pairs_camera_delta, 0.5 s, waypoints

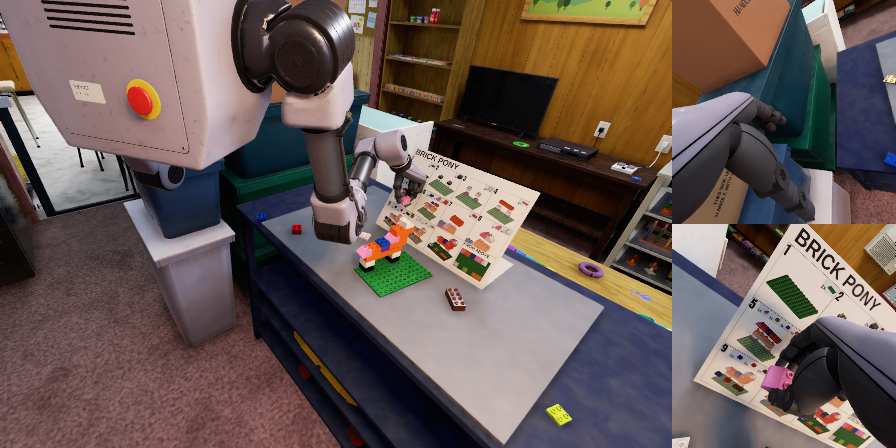R 218 -83 1055, -5 84 53, 82 -28 51, 25, tips 15 26 124, 22 66 125, 5 66 125, -12 42 56, -28 40 51. L -398 -337 1032, -5 84 53, -29 50 -82, 96, tips 15 12 123, 26 -105 124, 5 -106 125, -16 -106 122, -40 -102 103. Base. Camera 642, 5 -84 -53

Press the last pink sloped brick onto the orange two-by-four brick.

R: position x=-15 y=+14 z=-54 rotation rx=+1.8 ry=-27.3 rz=-16.9 grip=-15 thumb thumb_x=+4 thumb_y=+33 thumb_z=-13 index index_x=-1 index_y=-18 index_z=-6 middle middle_x=+0 middle_y=-17 middle_z=-7 ring ring_x=+0 ring_y=-1 ring_z=+0 little little_x=+0 little_y=+0 little_z=+1 | L: position x=+0 y=+0 z=+0 | base forward=+0 left=+0 turn_left=+0.0
